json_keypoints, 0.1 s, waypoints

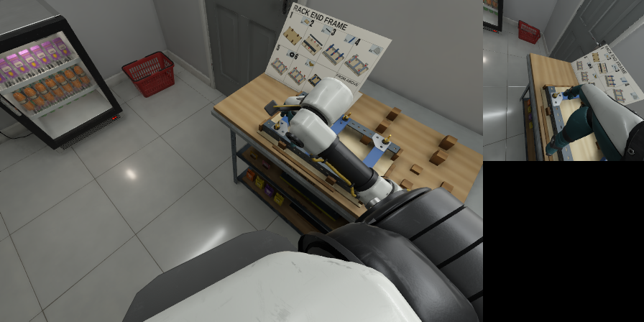R 376 -346 217, 0 0 -100, 94 -35 0, 96, tips 15 -13 123, 23 106 124, 6 107 125, -10 40 66, -21 39 59. Base. Head -26 57. Camera 53 -35 709, 48 -23 -84, -44 -90 0
{"arm": {"points": [376.3, -346.4, 337.0, 322.2, -325.6, 217.0, 430.7, -366.7, 217.0], "thumb": [15.3, -12.5, 122.8], "index": [23.3, 106.1, 124.0], "middle": [6.4, 106.8, 125.3], "ring": [-9.8, 40.2, 66.3], "little": [-21.4, 39.1, 59.5]}, "base": [0.0, 0.0, 0.000], "head": [-0.451, 1.001]}

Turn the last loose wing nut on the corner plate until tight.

{"done": true}
